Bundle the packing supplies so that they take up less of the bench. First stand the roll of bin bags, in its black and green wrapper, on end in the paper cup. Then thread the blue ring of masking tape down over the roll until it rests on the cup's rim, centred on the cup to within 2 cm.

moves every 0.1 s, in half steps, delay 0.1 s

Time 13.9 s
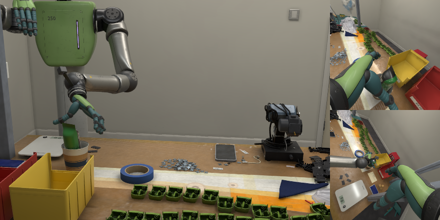C516 R375528615500600500545500411096t515488623i521606624m504606625r487607622l472604602e281500644 L426597556470567432409501541096t516536606i521371607m504370608r487369604l469375583e460585671

L547426536508506495500e556478504
L571456518517510489500e560470501
L591494497525514486500e558464497
L600520482527516484500l500500499e553460494
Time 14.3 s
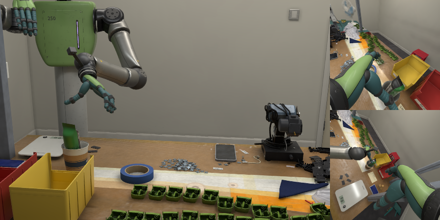C516 R375528615501600500545500411096t515488623i521606624m504606625r487607622l472604602e281500645 L438585562471575440411502546096t516536606i521371607m504370608r487369604l469375584e473579672

L598532478527516484500e543462493
L594546479527514486500l500499499e531466492
L586556481525514486500l500501502
L578568482521512488500l500501501
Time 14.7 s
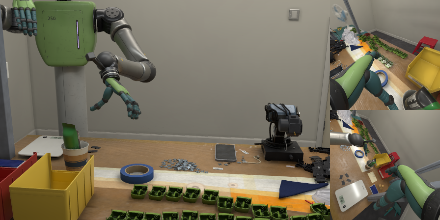C516 R375528615500600500545500411096t515488623i521606624m504606625r487607622l472604602e281500644 L459594558474588460417502556096t516536606i521371607m504370608r487369604l469375583e480572670

L566576483517510489500l500499500
L555588488515508491500
L545594491511506493500
L531590494506504494500
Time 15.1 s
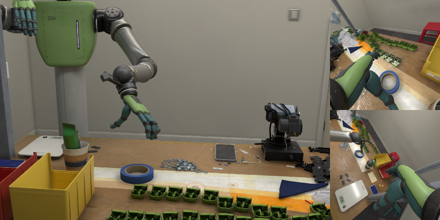C516 R375528615500600500545500411096t515488623i521606624m504606625r487607622l472604602e281500644 L472612555479594474422500563096t516536606i521371607m504370608r487369604l469375583e478571668

L518580497504502496500
L508562499
L506542498
L502520500
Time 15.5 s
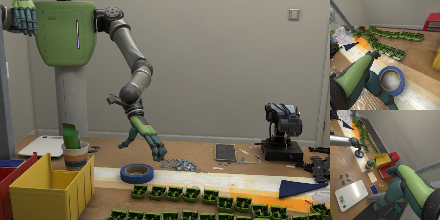C516 R375528615500600500545500411096t515488623i521606624m504606625r487607622l472604602e281500644 L476627554480595477423500564096t516536606i521371607m504370608r487369604l469375584e474573666

L500506500
hold
hold
L500510500t500497502i500502502m500503502r500503503l501503504
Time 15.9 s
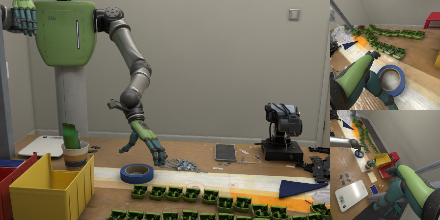C516 R375528615500600500545500411096t515488623i521606624m504606625r487607622l472604602e281500644 L476629554480595476423500564096t516536606i521371607m504370608r487369604l469375584e473573666

L500522500t500495504i500505504m500505504r500505505l502505506
L500534500t500496504m500505504r500506505
L500538500t499497503i500504504m500504504r500506505l501505505
L500534500t500498503i500503504m500504504r500506504l501505505
